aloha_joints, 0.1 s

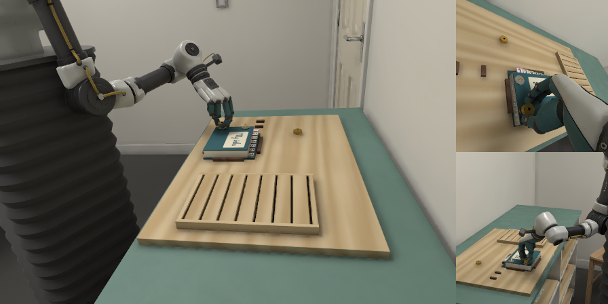R joints 0 7 98 -30 -100 91, 345 -380 66, 1 -1 -100, -9 -100 0, 17, tips 15 27 125, 25 60 126, 6 58 125, -10 43 56, -22 42 51. Torso joints 449. Base. Camera -333 -1018 404, 67 61 -43, 64 -76 -9
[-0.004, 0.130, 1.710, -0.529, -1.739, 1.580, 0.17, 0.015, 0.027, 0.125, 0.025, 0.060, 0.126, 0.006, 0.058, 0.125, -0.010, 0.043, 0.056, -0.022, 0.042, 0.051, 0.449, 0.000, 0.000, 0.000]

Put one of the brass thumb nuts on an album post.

[-0.038, 0.135, 1.751, -0.520, -1.679, 1.492, 0.20, 0.015, 0.025, 0.125, 0.025, 0.062, 0.126, 0.006, 0.060, 0.125, -0.011, 0.044, 0.056, -0.021, 0.041, 0.051, 0.449, 0.000, 0.000, 0.000]
